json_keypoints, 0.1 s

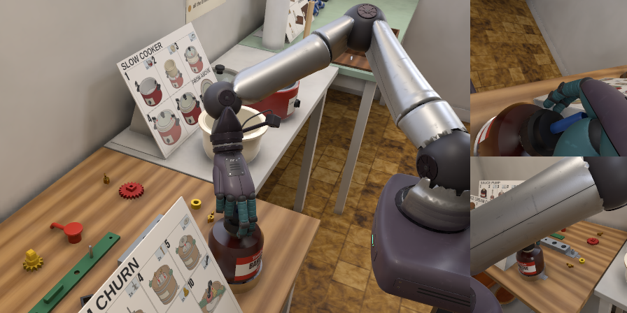R 417 76 159, 0 0 -100, -56 83 0, 69, tips 15 5 124, 24 88 126, 6 89 125, -10 40 66, -21 39 60. Base. Camera 250 776 795, 21 -80 -56, -95 -30 7
{"arm": {"points": [417.6, 75.9, 278.9, 442.0, 39.0, 158.9, 392.4, 112.8, 159.0], "thumb": [15.0, 4.9, 124.5], "index": [24.1, 88.5, 125.6], "middle": [6.2, 89.1, 125.3], "ring": [-9.8, 40.2, 65.7], "little": [-21.5, 39.3, 59.5]}, "base": [0.0, 0.0, 0.000]}

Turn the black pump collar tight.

{"arm": {"points": [417.5, 76.6, 278.8, 440.5, 41.3, 158.8, 393.3, 111.3, 158.9], "thumb": [15.0, 7.9, 124.5], "index": [24.1, 85.5, 125.7], "middle": [6.2, 85.1, 125.3], "ring": [-9.8, 40.2, 65.2], "little": [-21.0, 39.4, 59.0]}, "base": [-0.1, -0.1, 0.000]}
